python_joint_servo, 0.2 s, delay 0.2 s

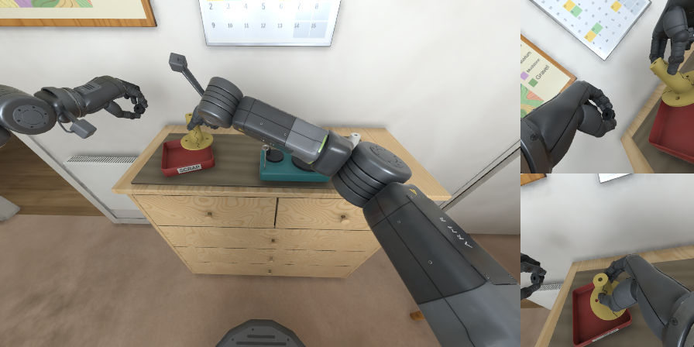R joints 95 -2 -71 74 -139 66 -69, 615 207 147, 20 73 -65, 96 -27 -1, 25, tips 15 28 124, 23 68 125, 6 69 125, -10 43 56, -22 42 51. L joints 124 73 -108 97 89 -19 -4, 628 359 186, 67 -9 -73, -64 44 -64, 21, tips 15 -28 124, 20 -63 125, 4 -65 125, -13 -59 122, -28 -61 109. Torso joints 209. Base. Camera 145 4 398, 72 1 -69, 1 -100 0
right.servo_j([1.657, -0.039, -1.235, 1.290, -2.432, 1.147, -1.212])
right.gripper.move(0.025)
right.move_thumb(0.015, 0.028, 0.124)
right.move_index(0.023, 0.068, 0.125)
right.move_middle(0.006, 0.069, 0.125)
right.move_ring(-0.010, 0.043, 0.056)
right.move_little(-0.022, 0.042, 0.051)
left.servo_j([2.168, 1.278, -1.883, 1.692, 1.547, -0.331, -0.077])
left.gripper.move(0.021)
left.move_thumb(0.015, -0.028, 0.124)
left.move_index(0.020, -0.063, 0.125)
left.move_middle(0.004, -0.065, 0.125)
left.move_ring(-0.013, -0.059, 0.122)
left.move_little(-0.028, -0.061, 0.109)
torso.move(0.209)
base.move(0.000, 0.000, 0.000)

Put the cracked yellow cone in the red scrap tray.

right.servo_j([1.744, -0.153, -1.443, 1.089, -2.325, 0.948, -1.138])
right.gripper.move(0.011)
right.move_thumb(0.017, 0.048, 0.118)
right.move_index(0.022, 0.057, 0.122)
right.move_middle(0.006, 0.060, 0.122)
right.move_ring(-0.010, 0.044, 0.056)
right.move_little(-0.021, 0.041, 0.052)
left.servo_j([2.169, 1.278, -1.883, 1.693, 1.543, -0.332, -0.072])
left.gripper.move(0.006)
left.move_thumb(0.016, -0.038, 0.122)
left.move_index(0.021, -0.058, 0.124)
left.move_middle(0.004, -0.061, 0.124)
left.move_ring(-0.013, -0.060, 0.122)
